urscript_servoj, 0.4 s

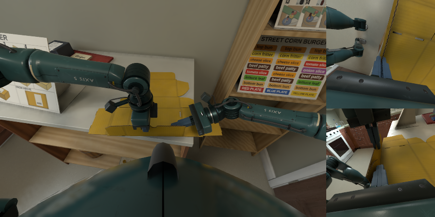R joints 59 52 -89 103 -35 41 -95, 377 -44 46, -14 93 -34, 99 14 0, 0. L joints 93 28 -103 116 -92 78 -3, 360 62 63, -2 0 -100, 100 -1 -2, 3. Torso joints 409. Base. Head 0 50. Camera 106 0 472, 64 0 -77, 0 -100 0
servoj([1.0259, 0.8990, -1.5501, 1.7963, -0.6079, 0.7109, -1.6527]) # right
rq_move(255) # right
servoj([1.6162, 0.4805, -1.7959, 2.0166, -1.6030, 1.3697, -0.0439]) # left
rq_move(249) # left
set_torso([0.409])
set_base([0.000, 0.000, 0.0000])
set_head([-0.0002, 0.8739])

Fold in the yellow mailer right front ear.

servoj([0.9963, 0.9635, -1.4841, 1.7161, -0.5558, 0.7743, -1.6962]) # right
servoj([1.6149, 0.4775, -1.7950, 2.0106, -1.6033, 1.3671, -0.0375]) # left
rq_move(255) # left
set_base([0.000, 0.000, -0.0002])
set_head([-0.0016, 0.8724])
